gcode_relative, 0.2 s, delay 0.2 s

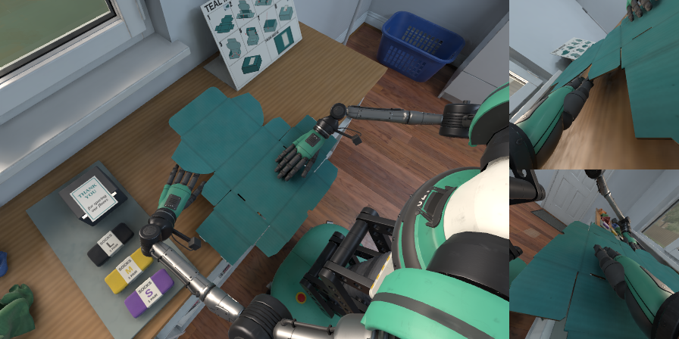R 382 -118 748, 4 32 -95, 10 94 32, 30, tips 55 104 74, 27 144 97, 4 154 102, -18 146 97, -40 123 85. L 593 201 761, 32 -31 -89, -29 87 -41, 29, tips 56 -104 74, 27 -144 97, 4 -152 103, -17 -145 97, -40 -123 85. Base. Camera 248 317 1545, 27 -37 -89, -77 -64 3

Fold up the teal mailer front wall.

T1 G91 G1 X1.2 Y-1.2 Z-6.3 A0.0 B0.0 C0.4 S19.0
T2 G91 G1 X0.0 Y0.0 Z0.0 A0.0 B0.0 C0.0 S30.1
T2 M100 (thumb) 1.0 0.0 0.1
T2 M100 (middle) 0.1 -1.1 -0.8
